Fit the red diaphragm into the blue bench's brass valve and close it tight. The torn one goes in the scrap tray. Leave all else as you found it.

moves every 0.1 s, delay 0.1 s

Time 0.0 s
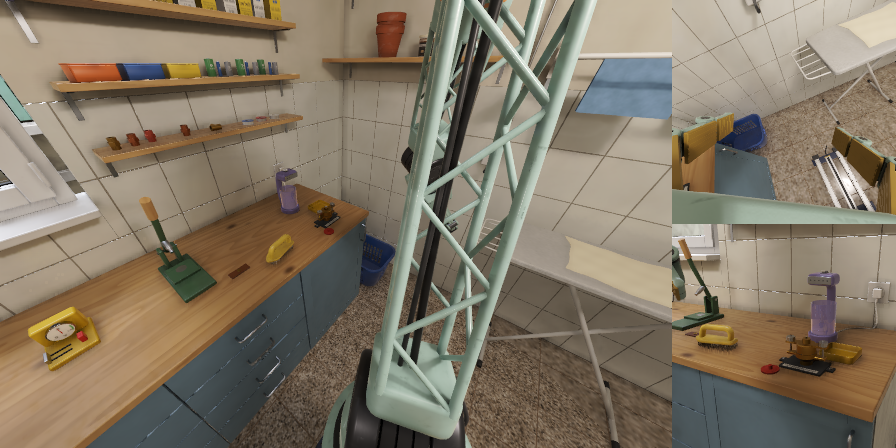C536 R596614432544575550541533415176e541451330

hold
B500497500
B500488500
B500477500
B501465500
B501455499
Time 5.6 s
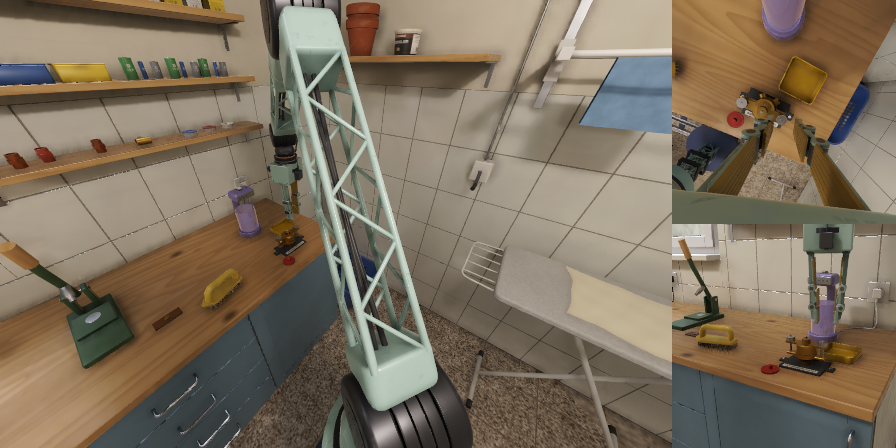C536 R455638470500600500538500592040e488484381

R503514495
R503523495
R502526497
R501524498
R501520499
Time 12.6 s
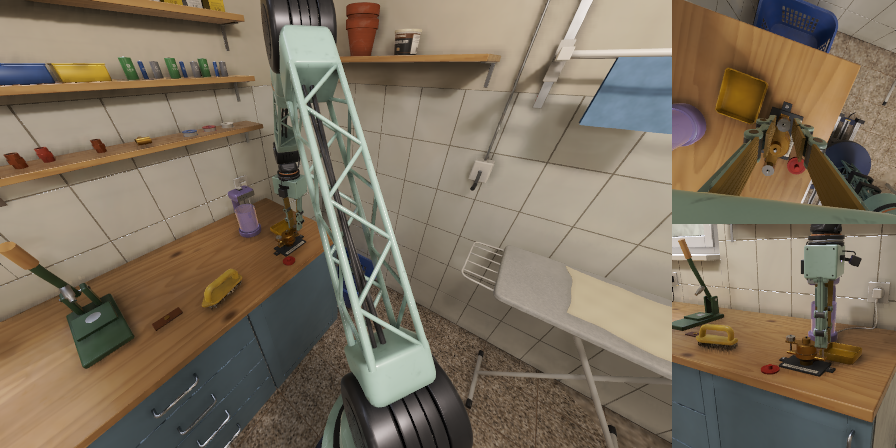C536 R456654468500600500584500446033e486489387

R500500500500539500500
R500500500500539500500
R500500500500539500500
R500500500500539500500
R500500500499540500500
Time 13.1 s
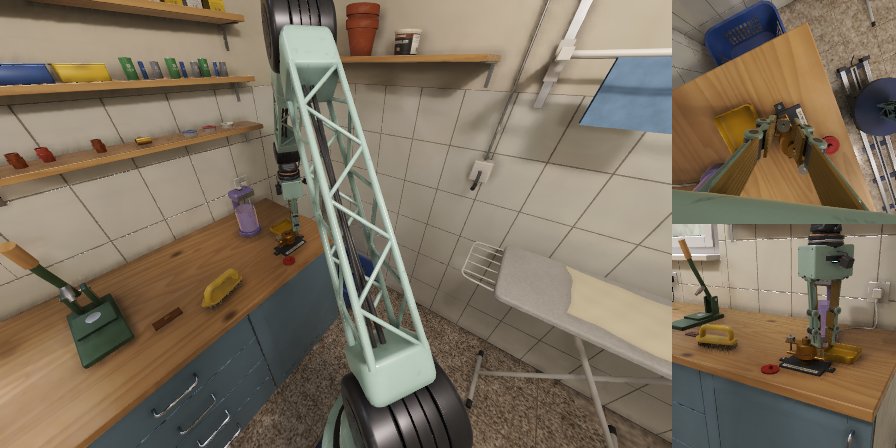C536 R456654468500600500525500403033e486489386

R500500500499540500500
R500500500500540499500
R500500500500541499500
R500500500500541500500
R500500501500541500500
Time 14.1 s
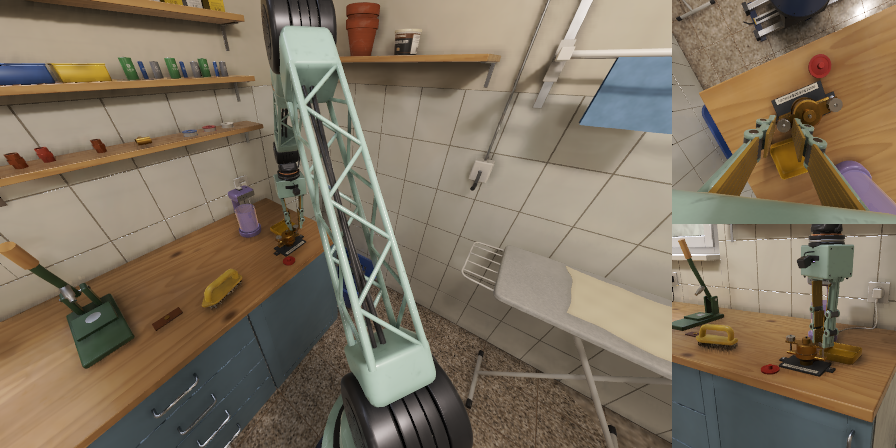C536 R456654468500600500404500472033e486489387

R500500500500539500500
R500500500500539500500
R500500500500539500500
R500500500500539500500
R500500500500539500500
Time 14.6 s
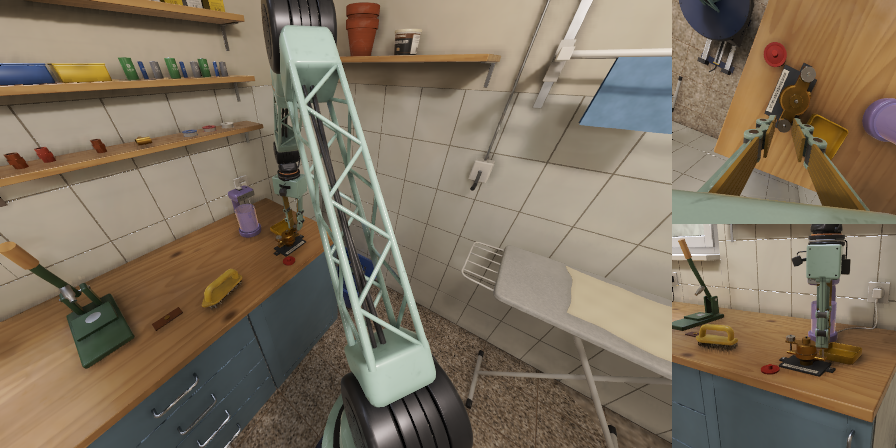C536 R456653468500600500410500544033e486489387

R500500500500540500500
R500500500500540500500
R500500500500539500500
R500500500500539500500
R500500500500539500500
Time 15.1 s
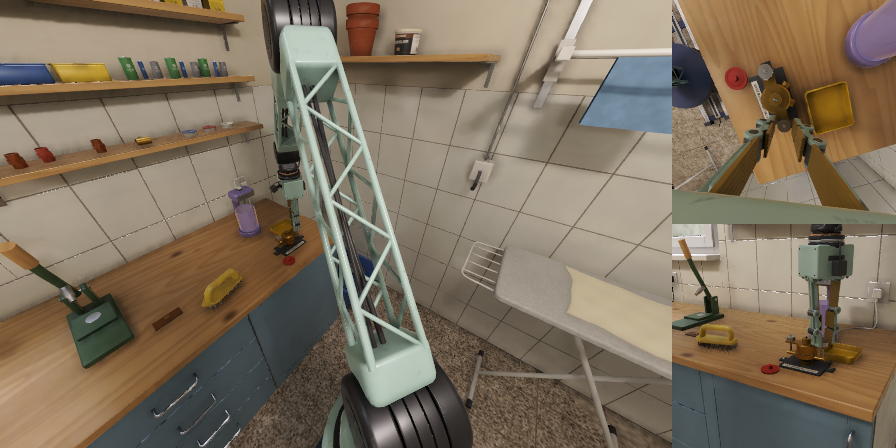C536 R456653468500600500465500594033e486489387

R500500500500539500500
R500500500500539500500
R500500500500539500500
R500500500500535500500
R500500500500530500467
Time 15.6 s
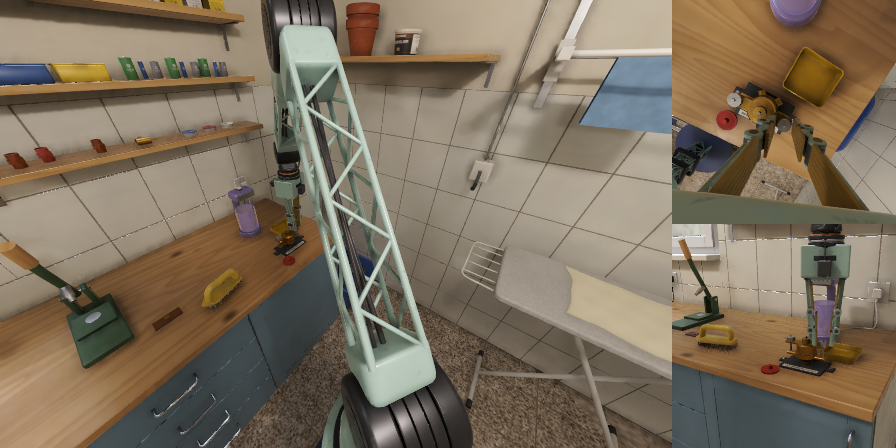C536 R456653468500600500538500593033e486489386

R500500500500520500500
R500500500500510500500
R500500500500504500500
hold
hold
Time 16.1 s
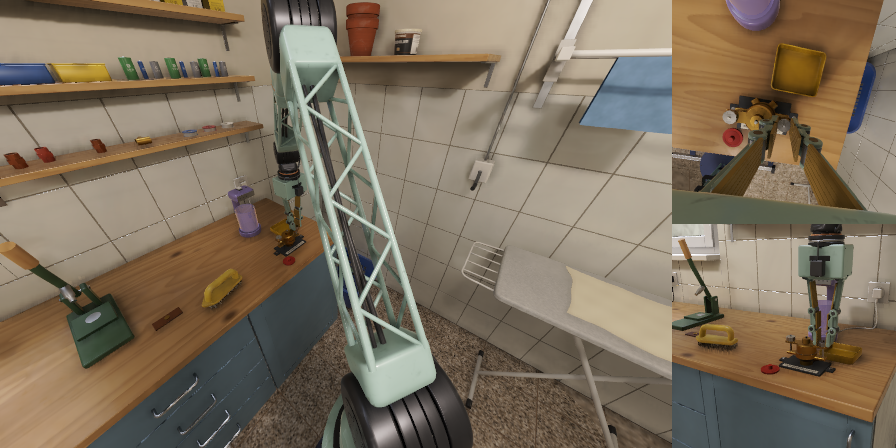C536 R456654468500600500561500579023e486489387

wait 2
R500500499500488500500
R500500499500475500500
R500500499500466500500
R500500499500462500500
R500500499500461500500
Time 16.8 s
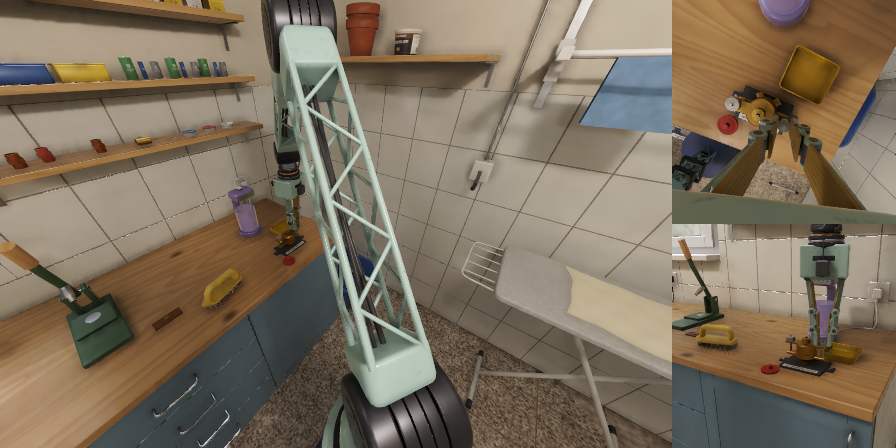C536 R456653468500600500533500594023e486489386

R500500499500460500500
R500500499500460500500
R500500499500460500500
R500500499500460500500
R500500499500460500500
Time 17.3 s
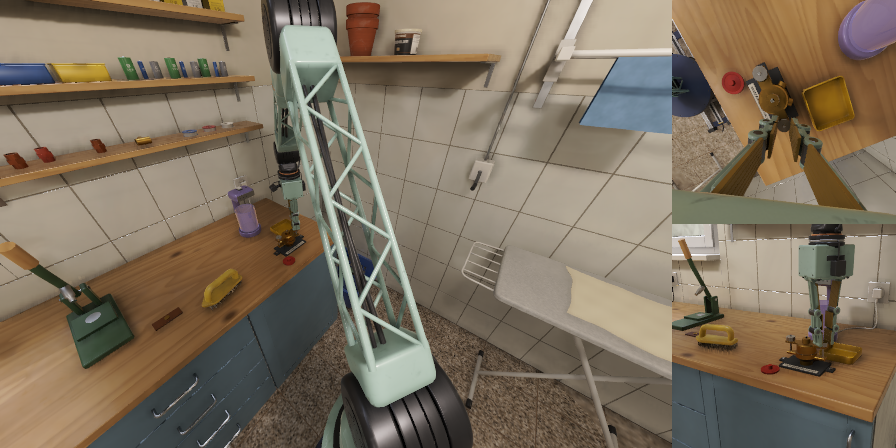C536 R456653468500600500460500592023e486489387

R500500499500460500500
R500500499500461500500
R500500499500461500500
R500500499500460500500
R500500499500460500500
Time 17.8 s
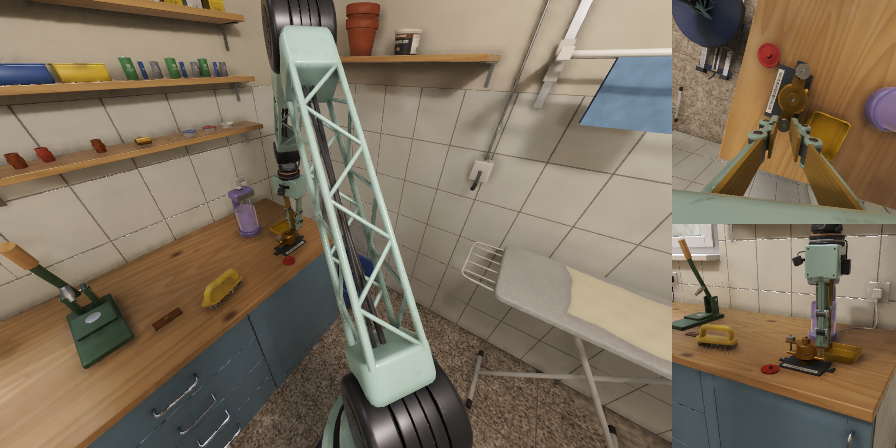C536 R456653468500600500408500540023e486489387

R500500499500460500500
R500500499500460500500
R500500499500460500500
R500500499500460500500
R500500499500459500500
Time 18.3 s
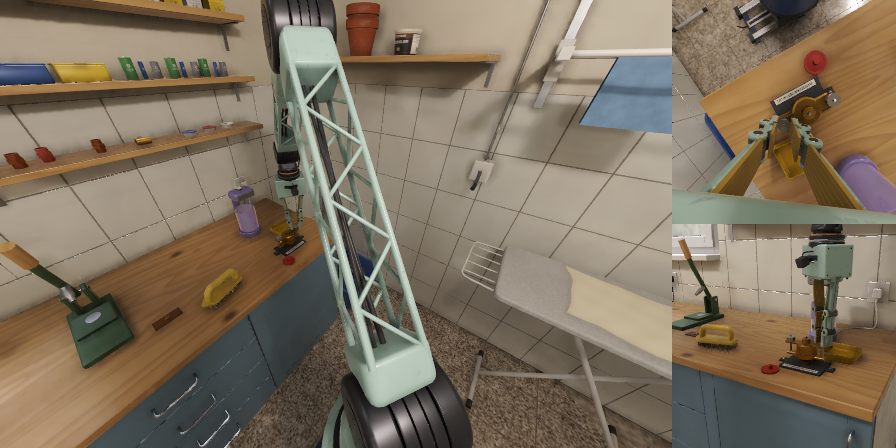C536 R456653468500600500406500466023e486489387

R500500499500458500500
R500500499500459500500
R500500499500460500500
R500500499500459500500
R500500499500458500500
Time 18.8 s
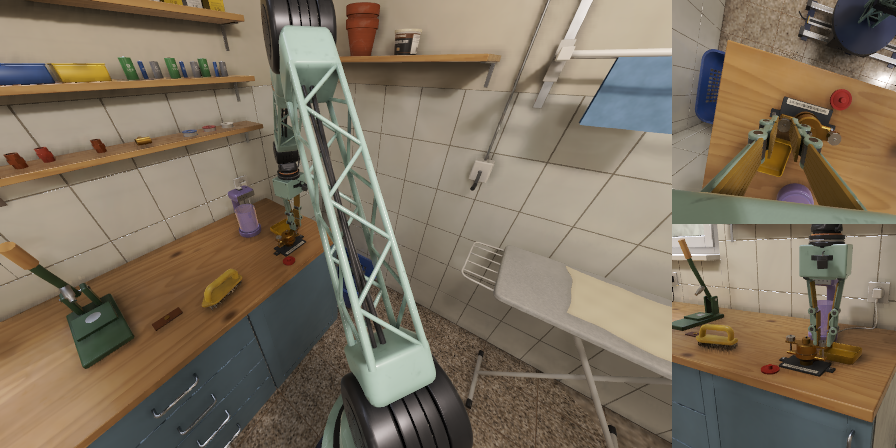C536 R456653468500600500456500410023e486489387

R500500499500458500500
R500500499500459500500
R500500499500459500500
R500500499500460500500
R500500499500460500500
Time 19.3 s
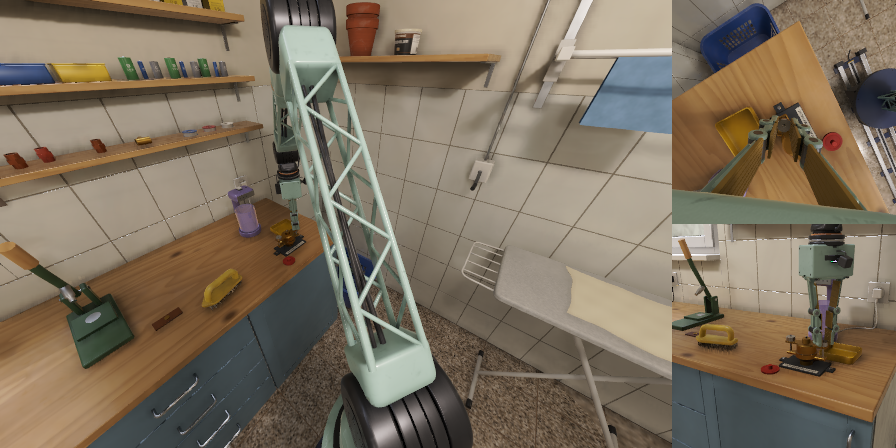C536 R456653468500600500532500405023e486489387

R500500499500460500500
R500500499500460500500
R500500499500460500500
R500500499500460500500
R500500499500460500500
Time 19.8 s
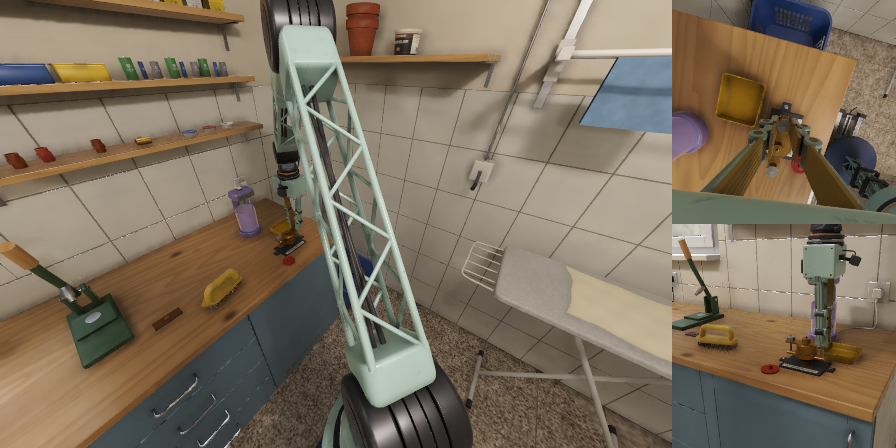C536 R456653468500600500588500453023e486489386

R500500499500464500500
R500500499500468500510
R500500499500479500500
R500500499500491500500
R500500500
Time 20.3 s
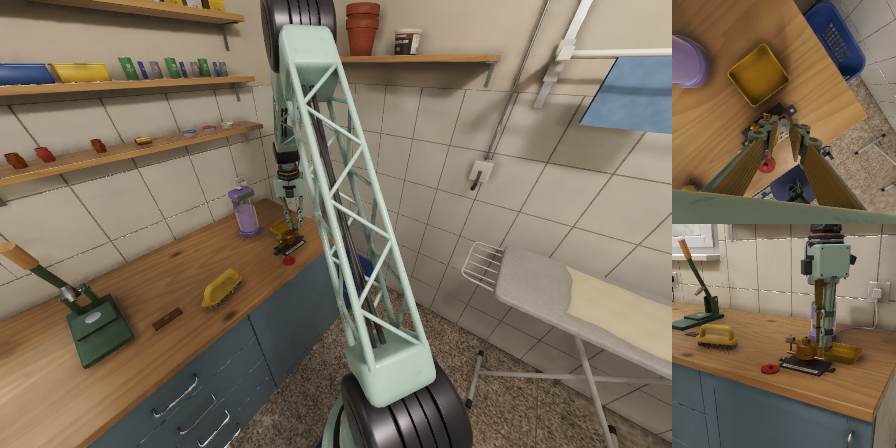C536 R456653468500600500599500511025e486489386

hold
hold
hold
R500500500500513500500
R500500500500526500500
R500500500500533500500
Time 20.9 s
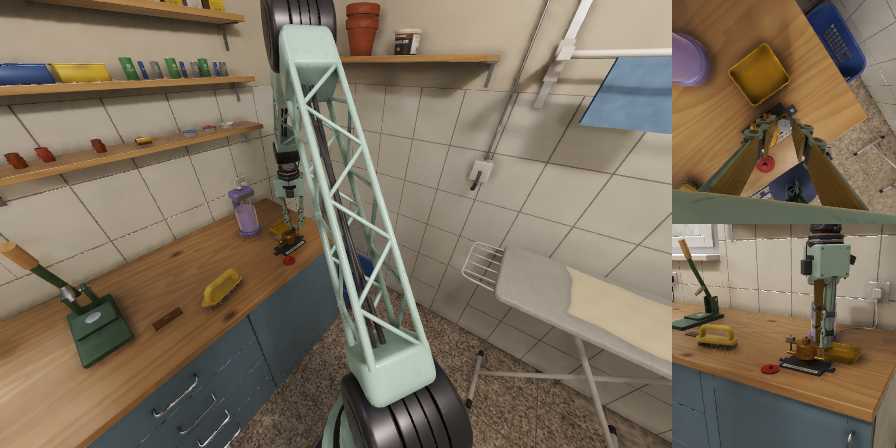C536 R456653468500600500600500506033e486489386

R500500500500537500500
R500500500500540500500
R500500500500540500500
R500500500500539500500
R500500500500539500500
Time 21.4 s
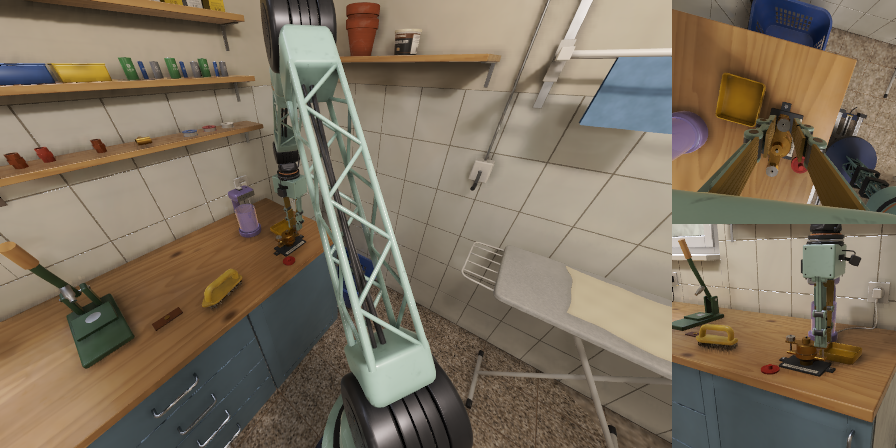C536 R456653468500600500584500446033e486489386

R500500500500539500500
R500500500500539500500
R500500500500539500500
R500500500500539500500
R500500500500540500500
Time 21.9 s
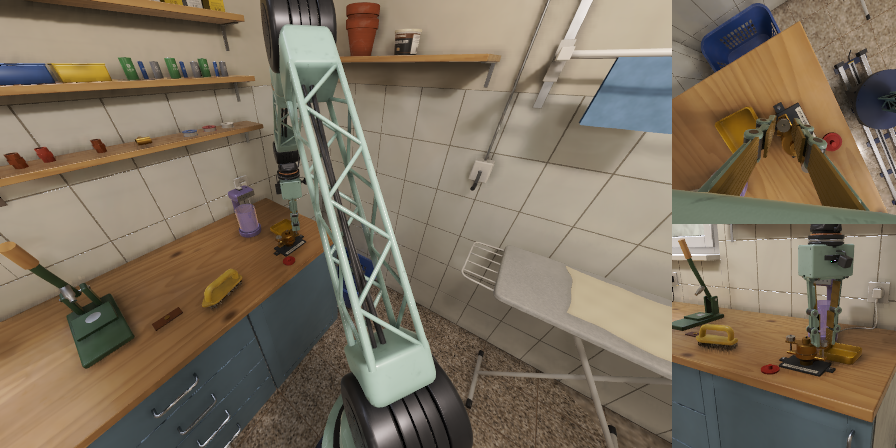C536 R456653468500600500518500402033e486489386

R500500500499541500500
R500500500499541500500
R500500500500541500500
R500500500500541500500
R500500500500540500500
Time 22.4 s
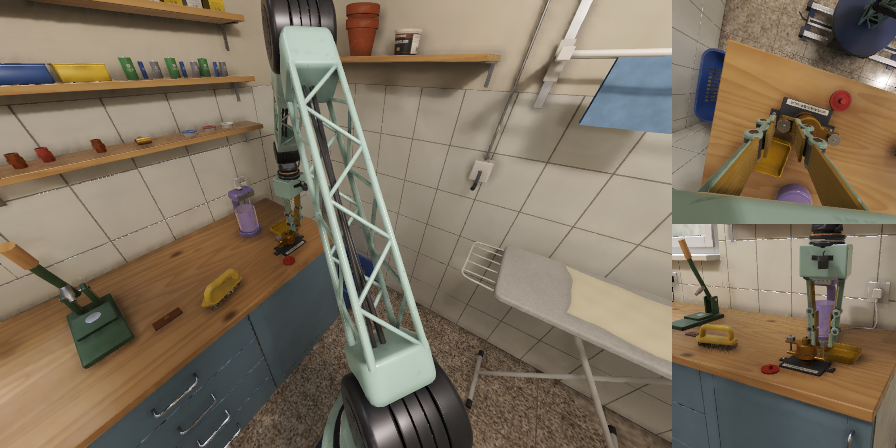C536 R456653468500600499443500418033e486489387

R500500500500539500500
R500499500500539500500
R500500500500540500500
R500501500500540500500
R500500500500540500500
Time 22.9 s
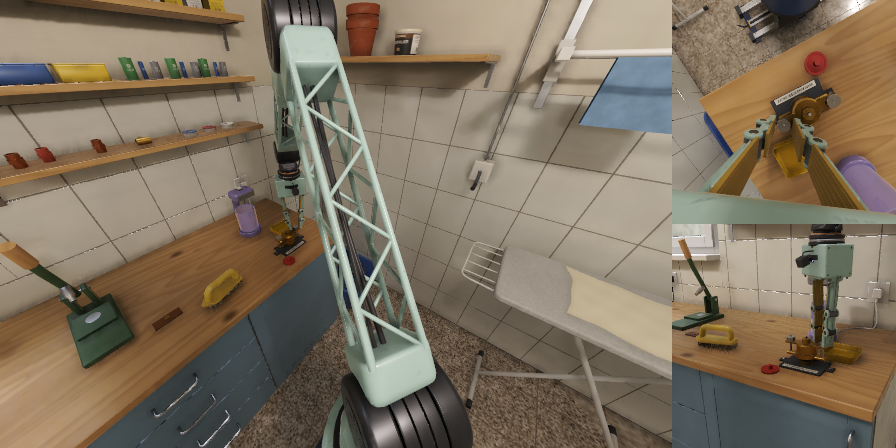C536 R456653468499600500402499479033e486489387

R500499500500540500500
R500500500500540500500
R500500500500539500500
R500500500500539500500
R500500500500539500500
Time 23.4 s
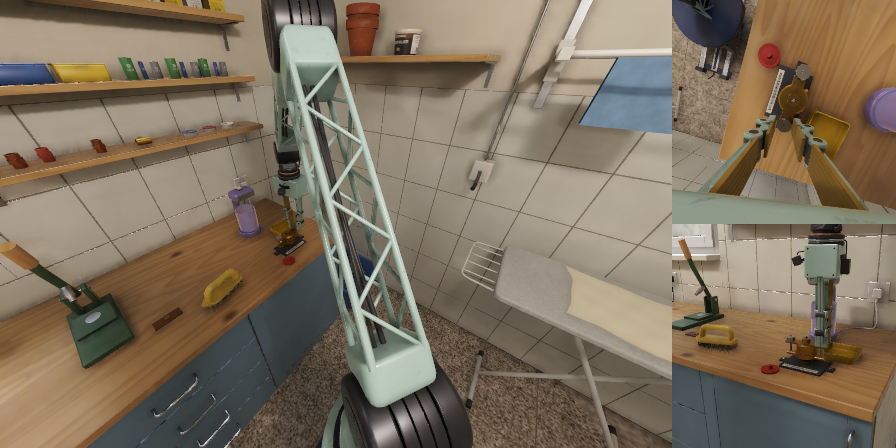C536 R456653468499600500415499553033e486489386

R500500500500539500500
R500500500500539500500
R500500500500540500500
R499501500500540500500
R500501500500539500500
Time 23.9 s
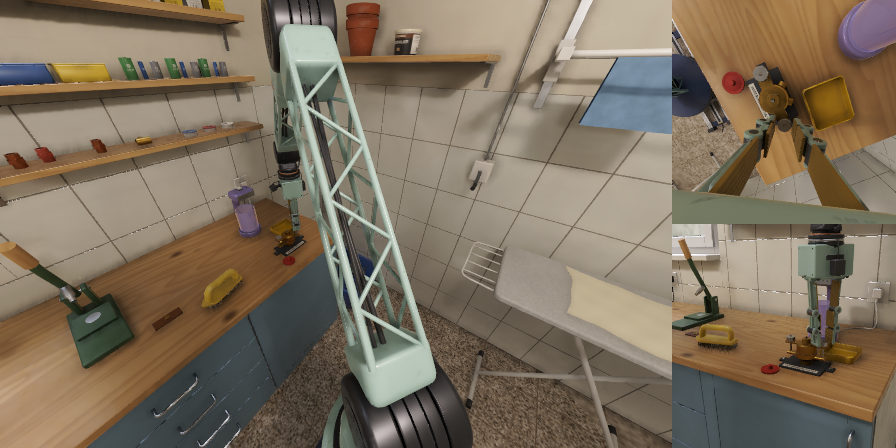C536 R456653468500600500474499597033e486489386

R500500500500539500500
R500499500500539500500
R500500500500535500500
R500500500500528500467
R500500500500519500500
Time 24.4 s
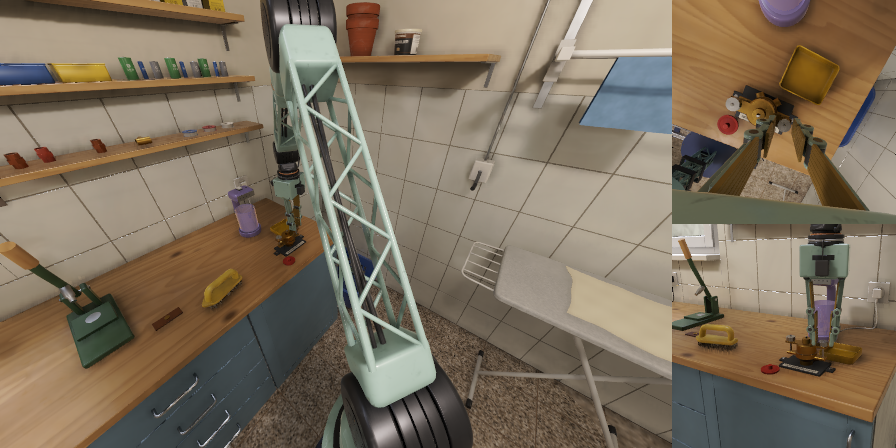C536 R456653468500600500545500589033e486489386

R500500500500510500500
hold
hold
hold
hold
R500500499500488500500
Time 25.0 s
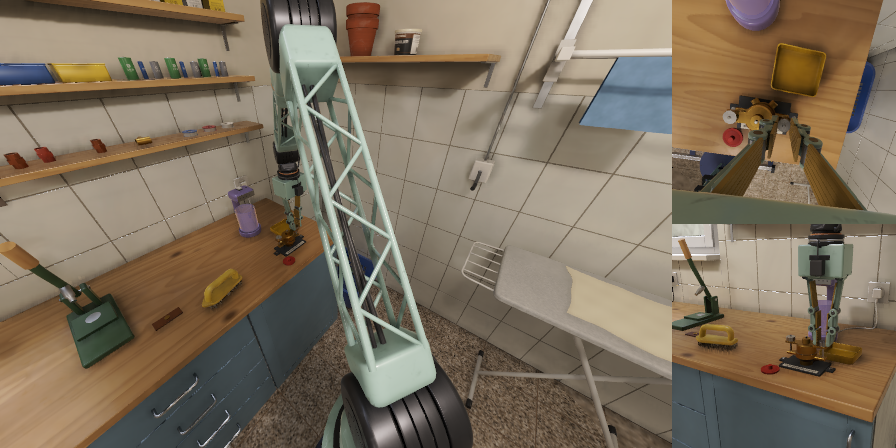C536 R456653468500600500561500579023e486489386

R500500499500475500500
R500500499500466500500
R500500499500462500500
R500500499500461500500
R500500499500460500500
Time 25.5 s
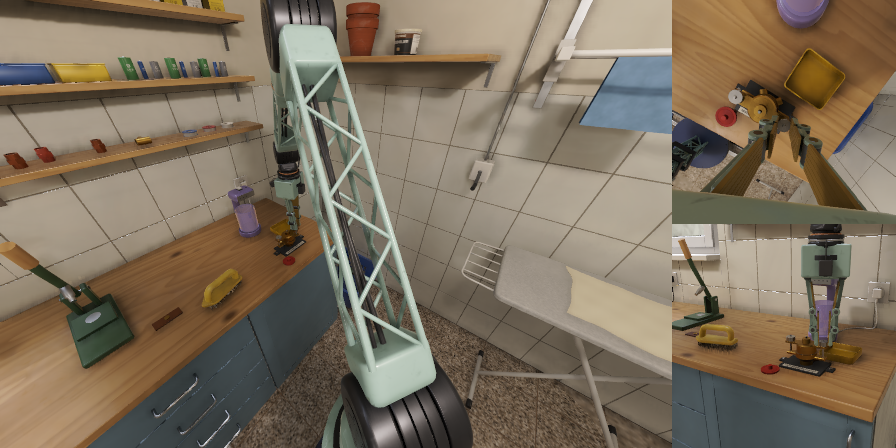C536 R456653468500600501519499598023e486489386

R500500499500460500500
R500500499500460500500
R500500499500460500500
R500500499500460500500
R500500499500460500500
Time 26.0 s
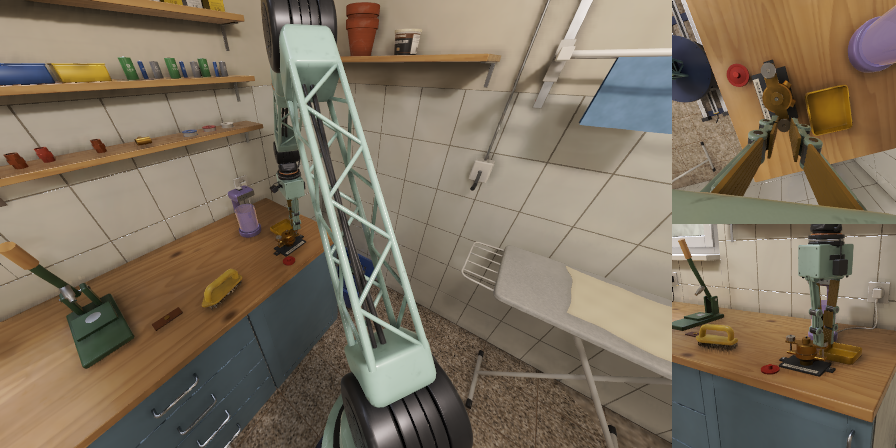C536 R456653468500600500447499585023e486489386

R500500499500460500500
R500500499500460500500
R500500499500460500500
R500500499500460500500
R500500499500459500500
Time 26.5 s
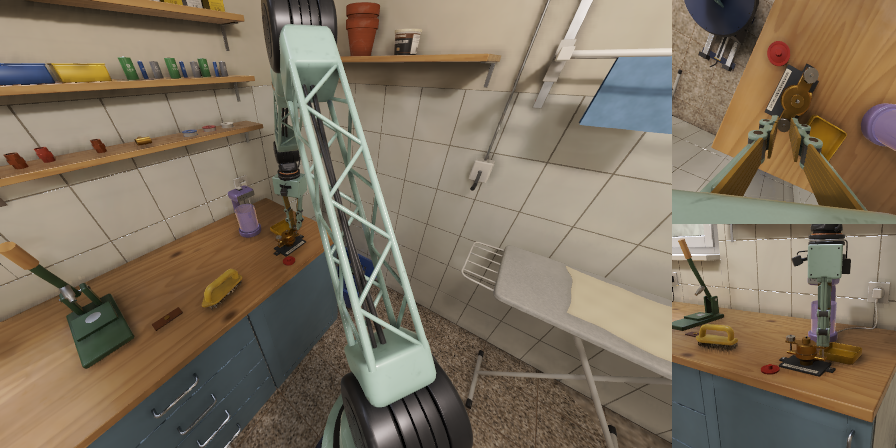C536 R456653468499600500403499525023e486489386

R500500499500458500500
R500500499500459500500
R500500499500460500500
R500500499500460500500
R500500499500460500500
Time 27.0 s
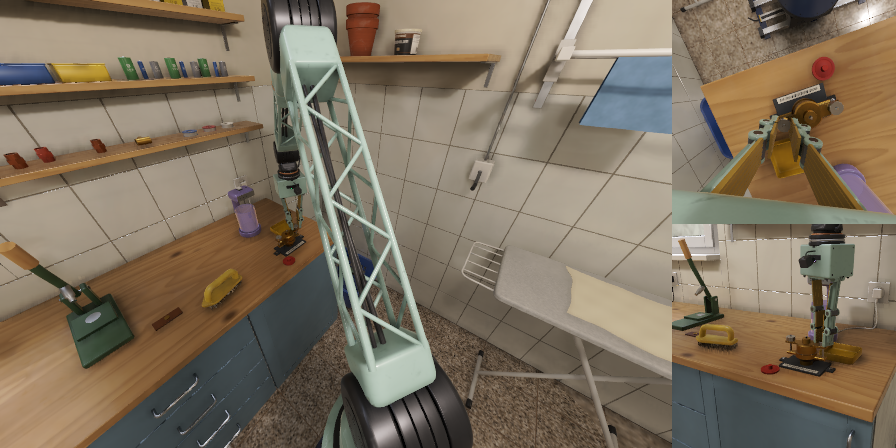C536 R456653468500600500413500451023e486489387

R500500499500459500500
R500500499500458500500
R500500499500459500500
R500500499500460500500
R500500499500459500500
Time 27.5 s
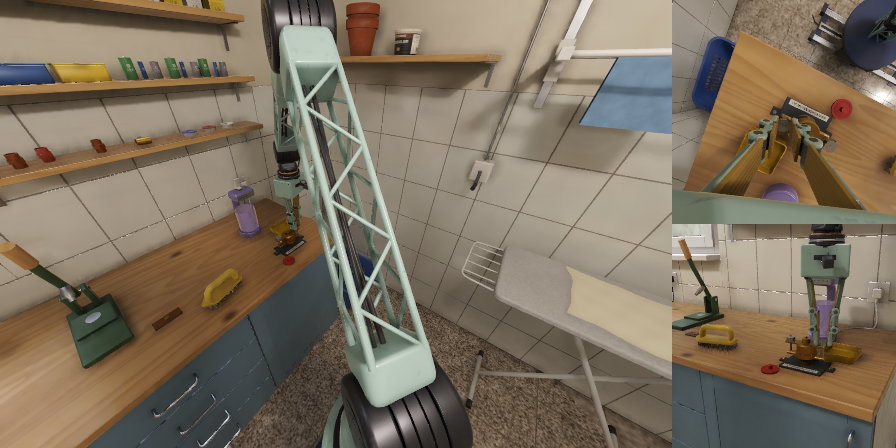C536 R456653468500600500471500404023e486489387

R500500499500458500500
R500500499500459500500
R500500499500460500500
R500500499500460500500
R500500499500460500500
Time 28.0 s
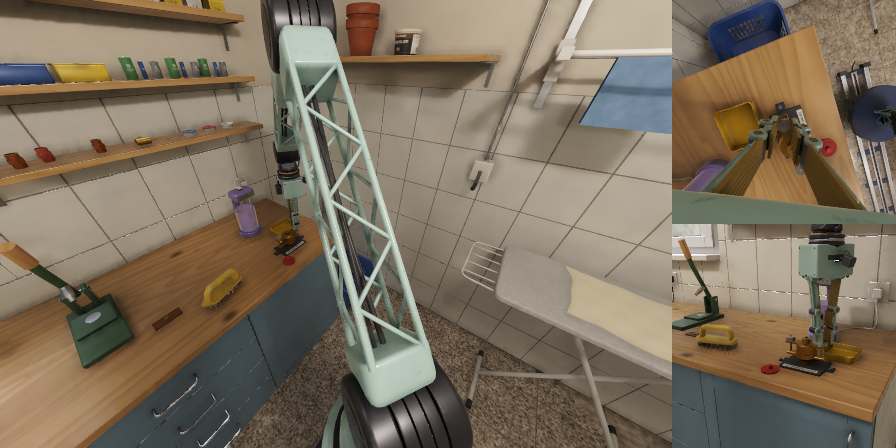C536 R456653468500600500546500411023e486489386

R500500499500459500500
R500500499500459500500
R500500499500459500500
R500500499500460500500
R500500499500463500500
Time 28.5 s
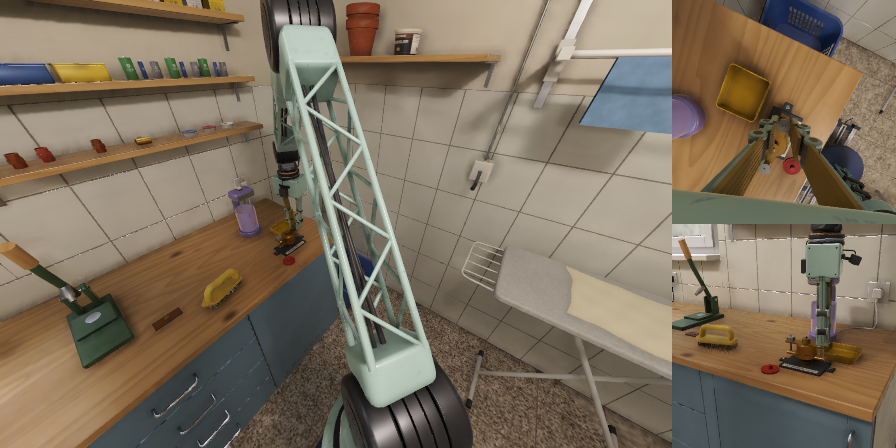C536 R456653468500600500595500468023e486489386

R500500499500468500510
R500500499500480500500
hold
R500500501500499500500
hold
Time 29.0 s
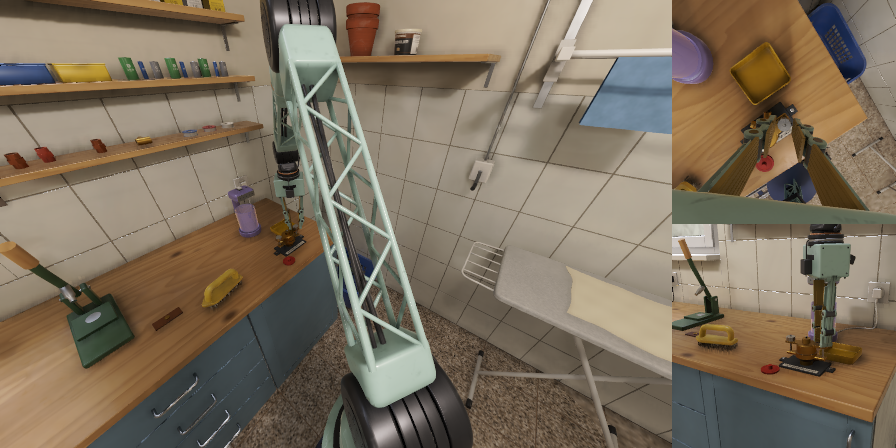C536 R456653468500600500599500513033e486489386

hold
hold
R500500500500512500500
R500500500500525500500
R500500500500534500500
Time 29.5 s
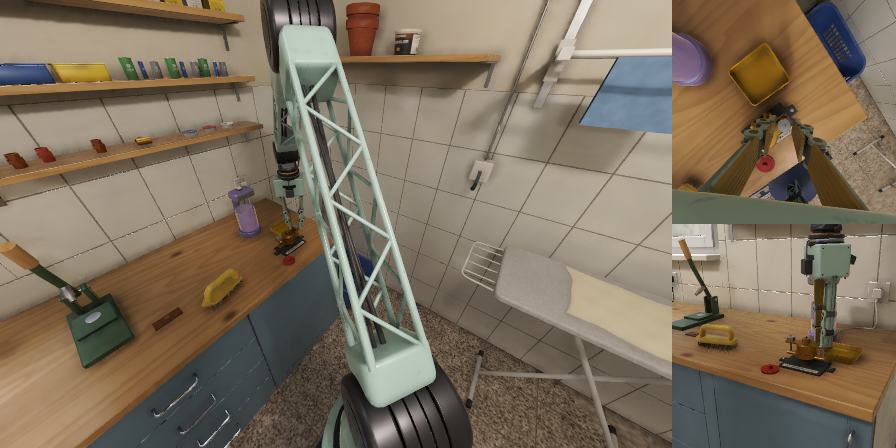C536 R456653468500600500600500506033e486489386

R500500500500538500500
R500500500500539500500
R500500500500539500500
R500500500500539500500
R500500500500539500500
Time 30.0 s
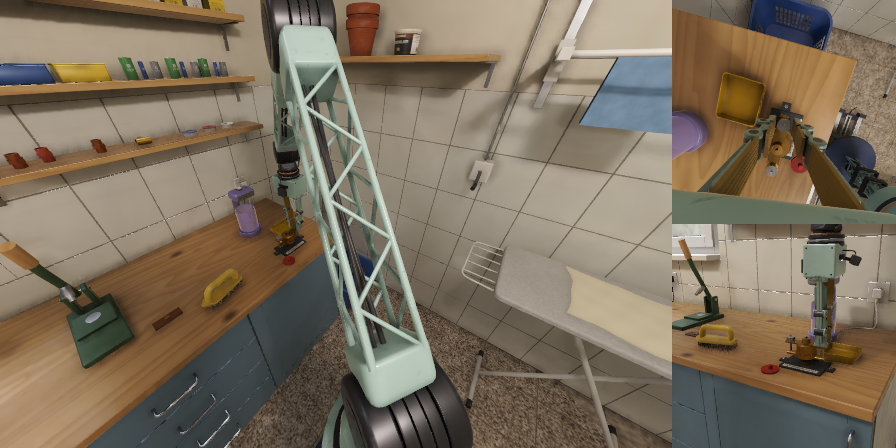C536 R456653468500600500585500447033e486489386

R500500500500539500500
R500500500500539500500
R500500500500540500500
R500500500500540500500
R500500500500540500500
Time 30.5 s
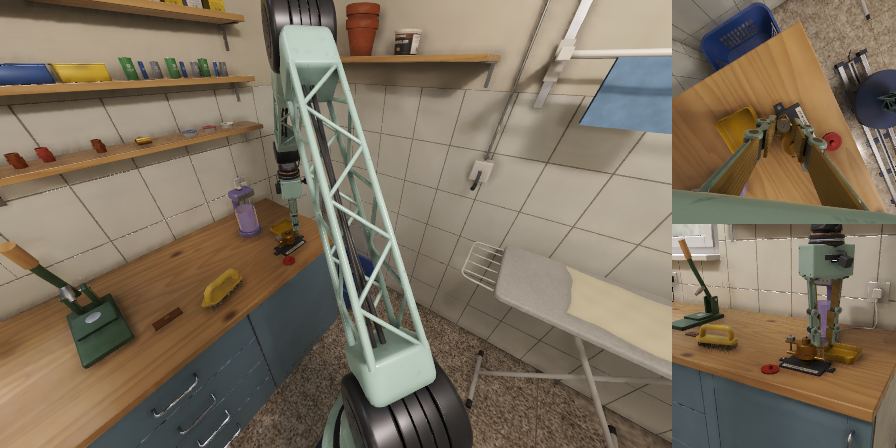C536 R456653468500600500526500403033e486489386

R500500500500540500500
R500500500500541500500
R500500500500541500500
R500500500500540500500
R500500500500540500500
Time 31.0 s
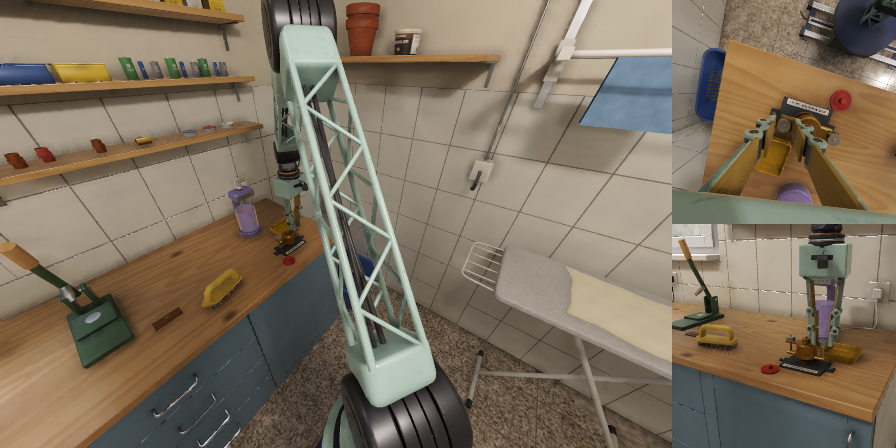C536 R456653468500600500444500417033e486489386

R500500500499540500500
R500500500499540500500
R500500500500540500500
R500500499500540500500
R500500500500540500500
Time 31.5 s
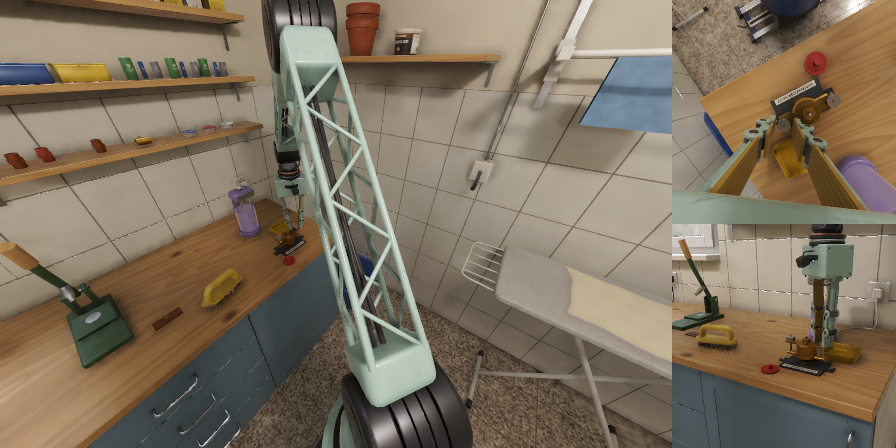C536 R456653468500600500402500480033e486489387

R500500500500539500500
R500500500500539500500
R500500500500539500500
R500500500500539500500
R500500500500539500500
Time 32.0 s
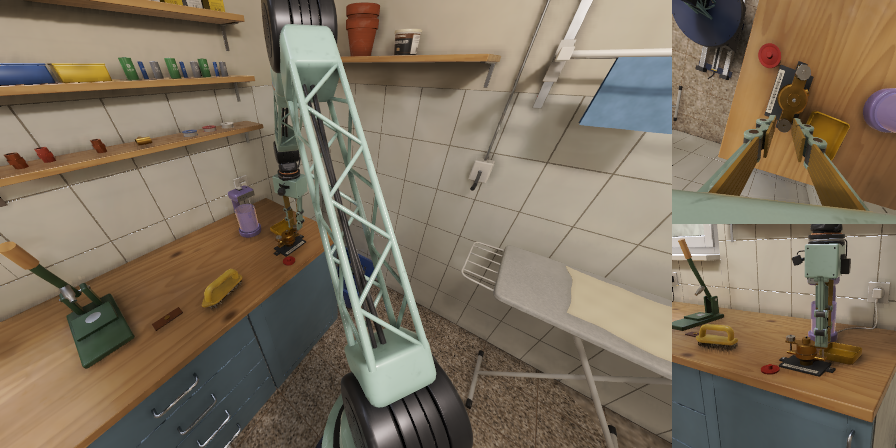C536 R456653468499600500415500552033e486489386

R500500500500539500500
R500500500500539500500
R500500500500540500500
R500500500500540500500
R500501500500539500500
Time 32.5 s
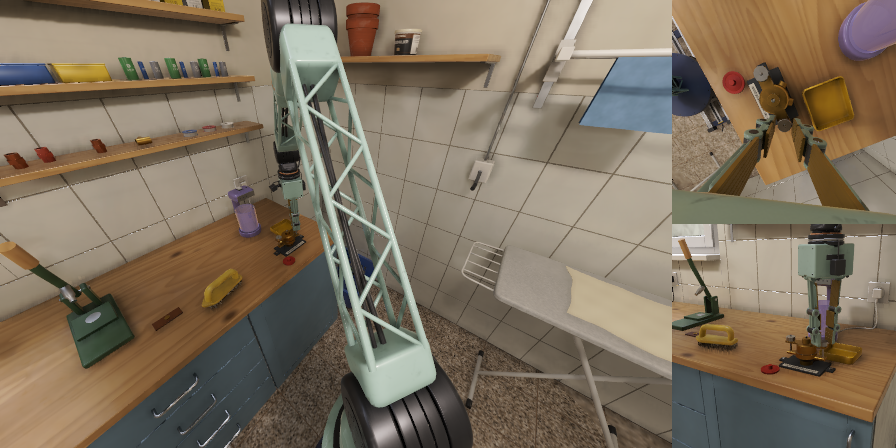C536 R456653468500600500474500596033e486489386

R500500500500539500500
R499500500500539500500
R500500500500535500500
R500500500500529500467
R500500500500519500500
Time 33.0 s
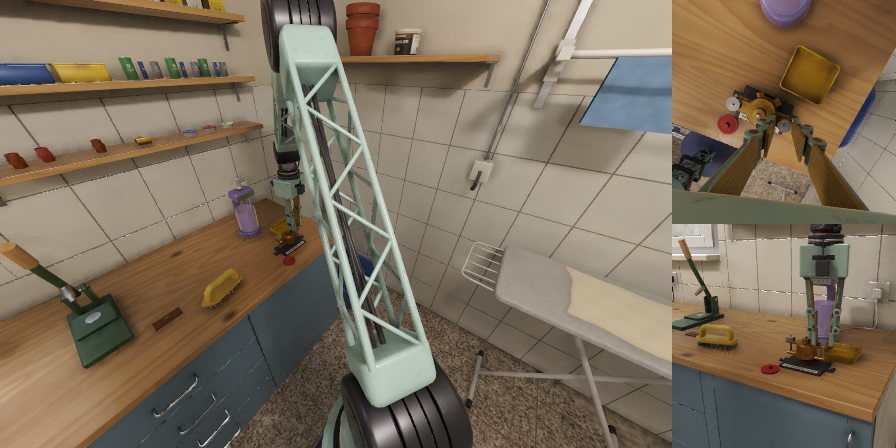C536 R456653468500600500544500590033e486489386

R500500500500509500500
R500500499500504500500
hold
hold
R500500500500487500500
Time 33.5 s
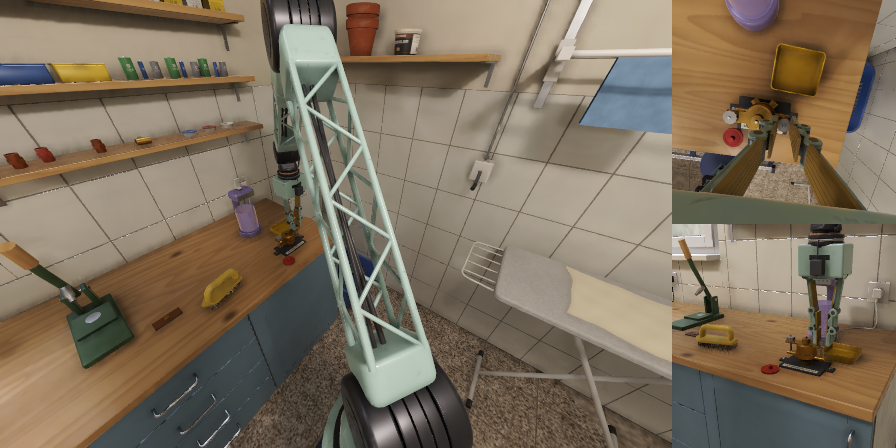C536 R456653468500600500561500579023e486489386

R500500499500474500500
R500500499500466500500
R500500499500462500500
R500500499500461500500
R500500499500461500500
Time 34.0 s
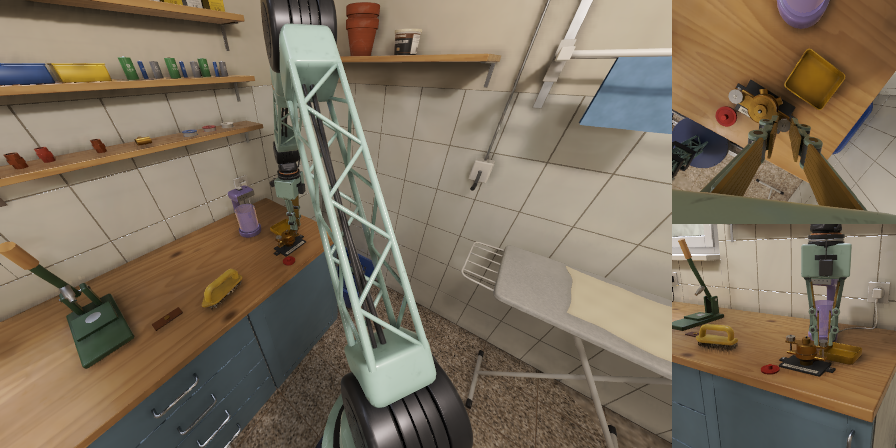C536 R456653468500600501518500598023e486489386

R500500499500460500500
R500500499500460500500
R500500499500460500500
R500500499500460500500
R500500499500460500500
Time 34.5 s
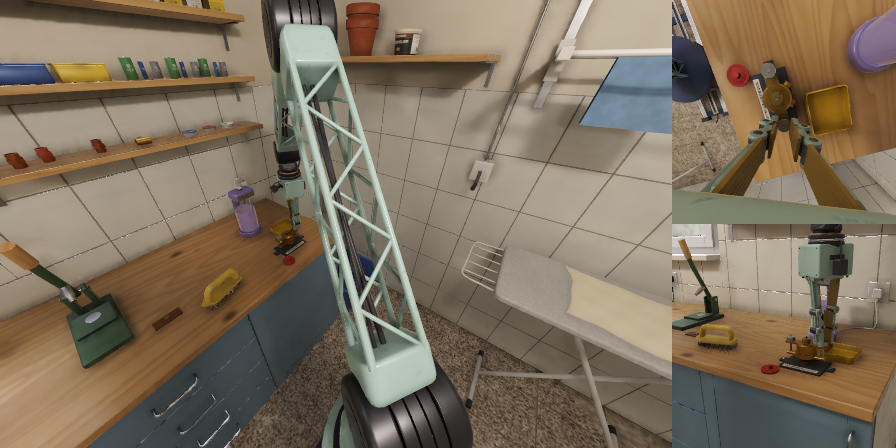C536 R456653468499600500447499585023e486489386

R500500499500460500500
R500500499500460500500
R500500499500460500500
R500500499500460500500
R500500499500460500500
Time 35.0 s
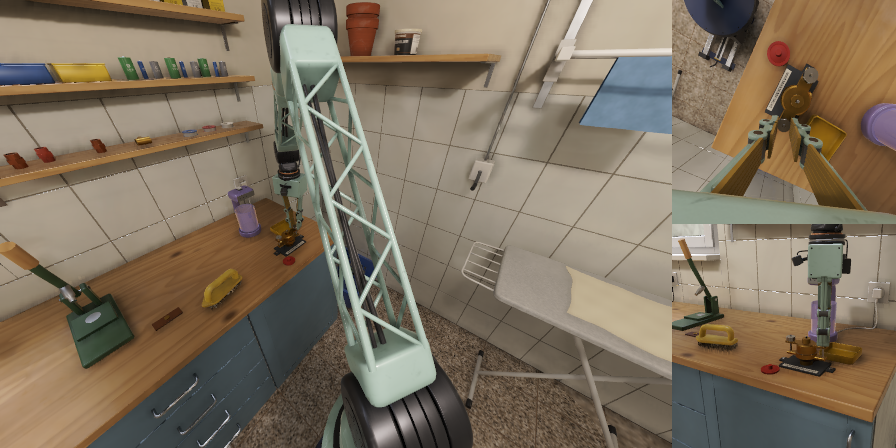C536 R456653469499600500403499525023e486489386

R500500499500460500500
R500500499500460500500
R500500499500460500500
R500500499500460500500
R500500499500460500500
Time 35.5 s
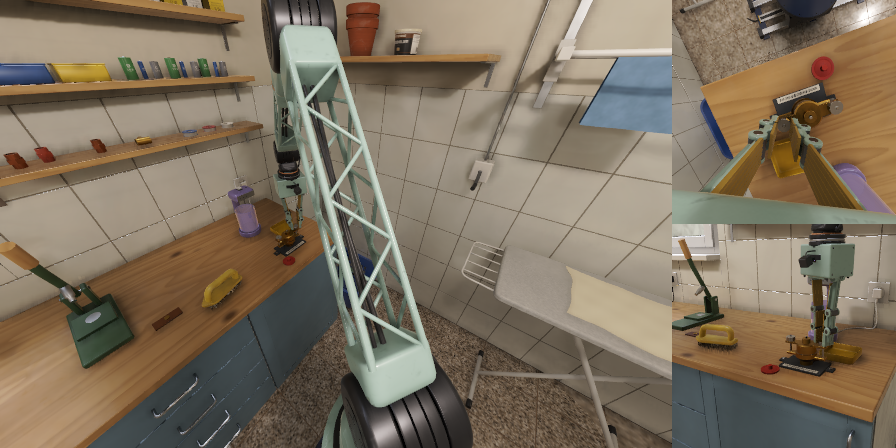C536 R456653469500600500412500452023e486489387

R500500499500459500500
R500500499500459500500
R500500499500459500500
R500500499500459500500
R500500499500459500500
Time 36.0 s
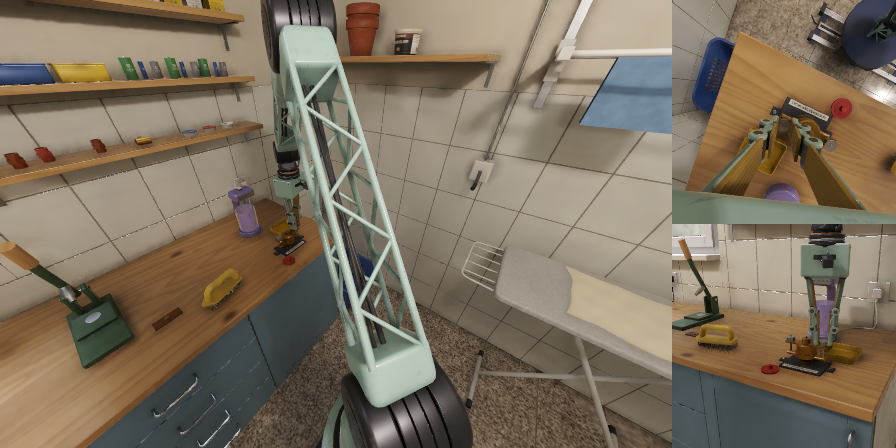C536 R456653468500600500470500404023e486489386

R500500499500459500500
R500500499500459500500
R500500499500460500500
R500500499500460500500
R500500499500460500500
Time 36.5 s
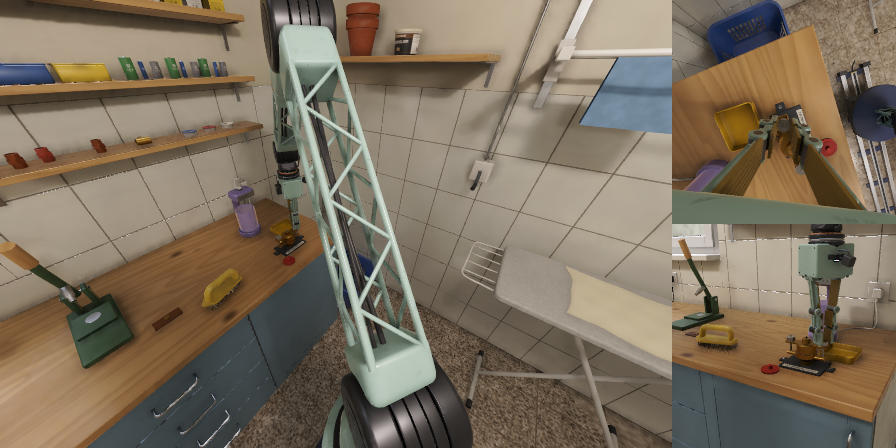C536 R456653468500600500545500411023e486489386

R500500499500460500500
R500500499500460500500
R500500499500460500500
R500500499500460500500
R500500500500463500500
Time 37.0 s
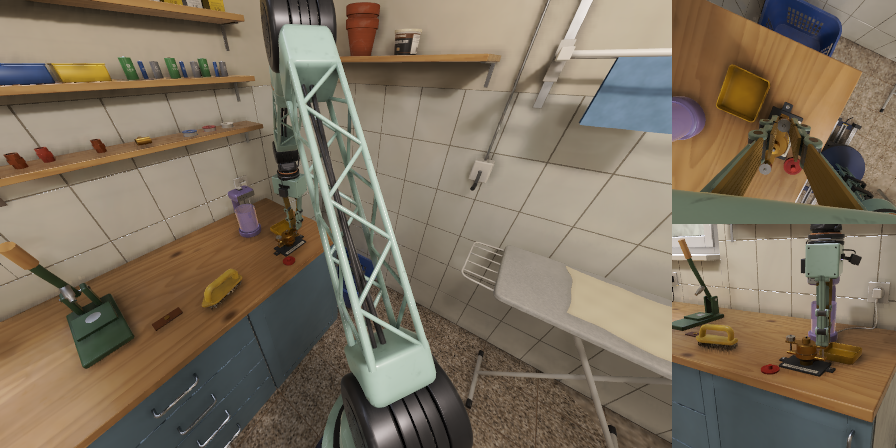C536 R456653468500600500594500466023e486489386

R500500500500467500510
R500500500500478500500
R500500499500491500500
hold
hold
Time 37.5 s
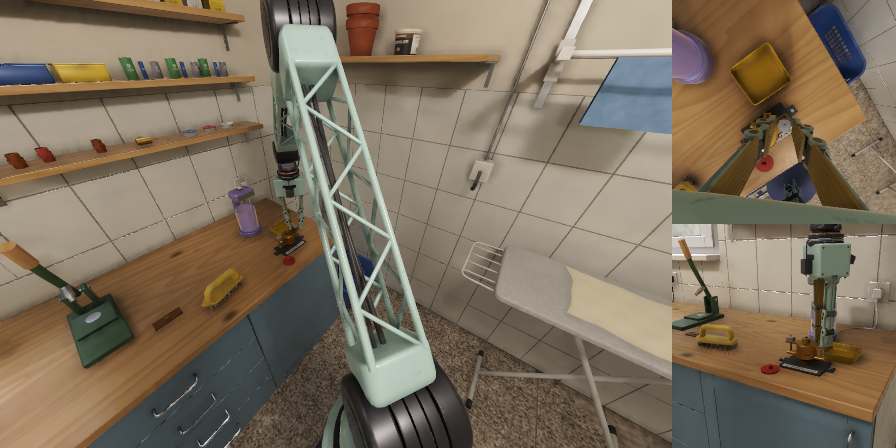C536 R456653468500600500599500514033e486489386

hold
R500500501500512500500
R500500501500525500500
R500500500500534500500
R500500500500538500500
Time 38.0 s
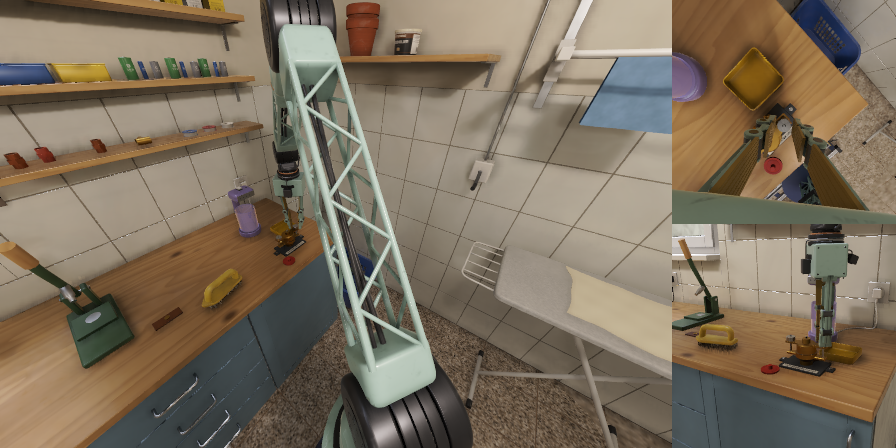C536 R456653468500600500599500489033e486489386

R500500500500539500500
R500500500500539500500
R500500500500539500500
R500500500500539500500
R500500500500540500500
